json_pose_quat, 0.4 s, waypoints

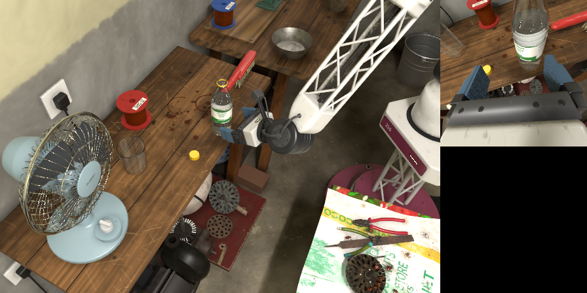R 795 -21 119, 51 -77 -38, -84 -55 0, 94. Camera 1063 675 928, -19 -60 -78, -96 29 1
{"arm": {"position": [0.795, -0.021, 0.119], "rotation": [0.262, 0.732, -0.395, 0.490], "gripper": 0.094}}

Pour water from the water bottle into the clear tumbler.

{"arm": {"position": [0.767, -0.044, 0.116], "rotation": [0.314, 0.666, -0.359, 0.574]}}
